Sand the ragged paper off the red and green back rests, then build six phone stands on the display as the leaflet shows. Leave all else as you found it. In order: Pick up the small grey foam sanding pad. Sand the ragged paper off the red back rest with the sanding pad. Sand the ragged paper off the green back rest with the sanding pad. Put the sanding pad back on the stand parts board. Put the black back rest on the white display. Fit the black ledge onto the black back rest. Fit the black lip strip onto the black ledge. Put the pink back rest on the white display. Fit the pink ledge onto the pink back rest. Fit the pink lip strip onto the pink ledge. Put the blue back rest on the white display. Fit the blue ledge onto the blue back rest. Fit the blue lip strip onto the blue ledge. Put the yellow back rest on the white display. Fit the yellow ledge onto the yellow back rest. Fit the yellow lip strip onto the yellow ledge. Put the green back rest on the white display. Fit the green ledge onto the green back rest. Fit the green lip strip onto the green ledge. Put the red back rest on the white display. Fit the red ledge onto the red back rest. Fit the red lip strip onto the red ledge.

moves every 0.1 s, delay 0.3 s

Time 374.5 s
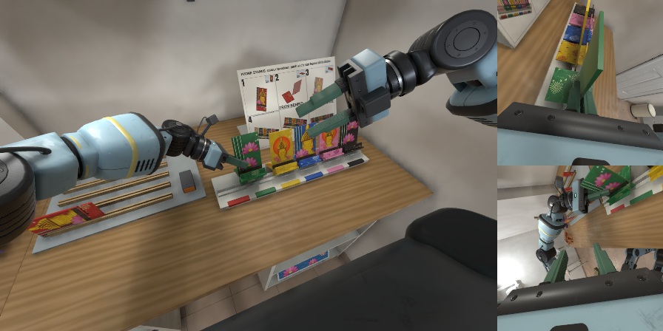C547 R524551323417555494555583507048e631545287 L499605347584554508534460415003e426546278

L502507502
L500506500
L501505498
hold
hold
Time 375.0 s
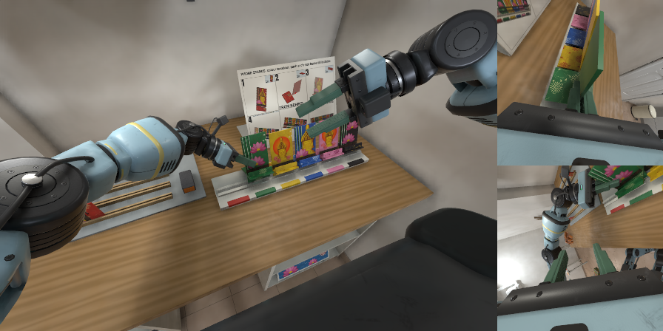C547 R524551323417555494555583507048e631544287 L503609350584554508534460415003e433551278

L499500500
hold
L500501500
L500503499499500500500
L500504499499500500523
L501503500
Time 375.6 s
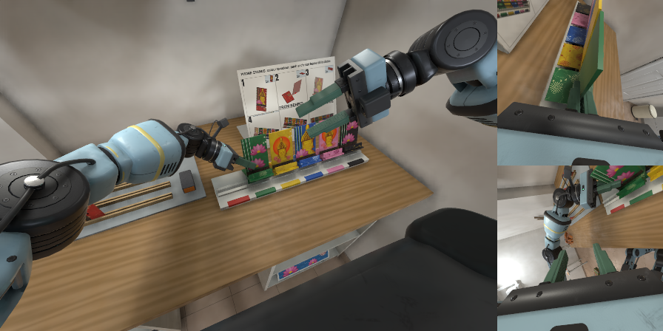C547 R524551323417555494555583507048e631545287 L503610350584554508534460415003e432552278

hold
L500500500
L498498499
L490493499
L480487499
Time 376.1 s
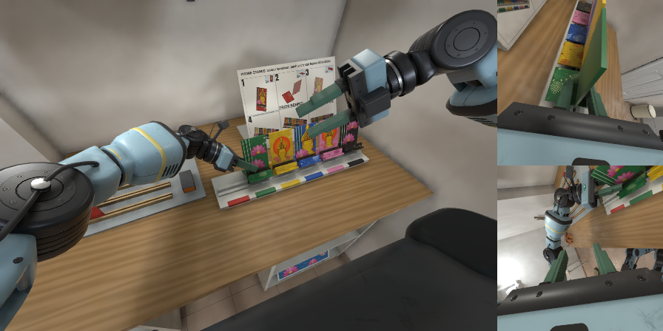C547 R524551323417555494555583507048e631544287 L503611350584554507534459415026e433553278

L474482498
L473479497
L477473498
L482465499
L489456499
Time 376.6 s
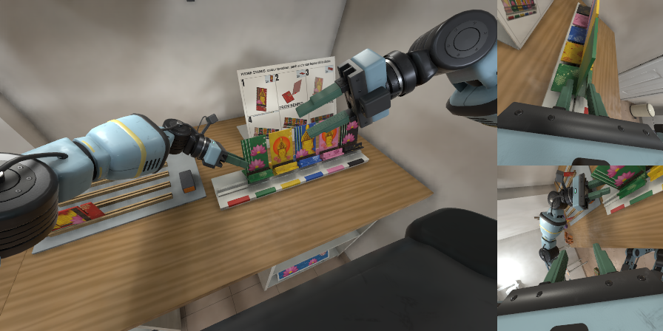C547 R524551323417555494555584507048e631544287 L493604349584554507534460415026e423546277

L494453499
L497460499
L498471499
L499485500
hold
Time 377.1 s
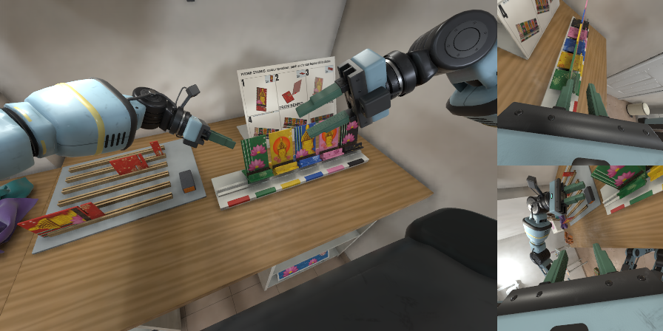C547 R524551323417555494555584507048e631545287 L487582348584554508534460415026e416532274

hold
hold
B501501501
B502504505
B503508511
B505513516
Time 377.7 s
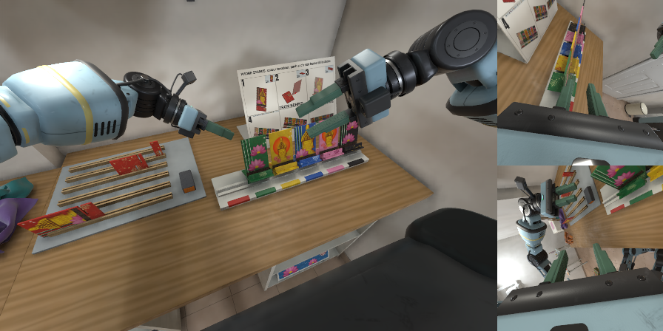C547 R524551323417555494555584507048e630545287 L486578348584554507534459415026e415530273

B507517521
B508520525
B509524530
B511527534
B512530538
